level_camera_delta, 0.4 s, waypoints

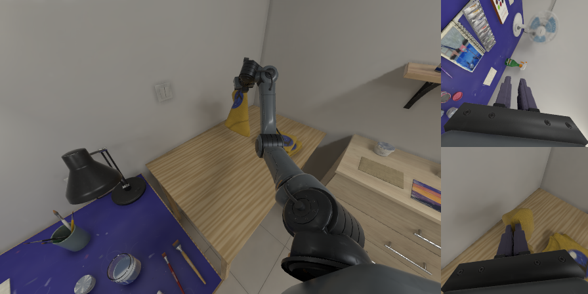R 111 312 826, -4 64 77, 99 -9 13, 7. L -464 383 -269, -91 41 8, -40 -91 4, 18. Base. Head -72 42. Camera 689, 0 67 74, 100 0 0

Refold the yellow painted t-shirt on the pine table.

R500500499500500500498 L501500499 B452524500 E500500
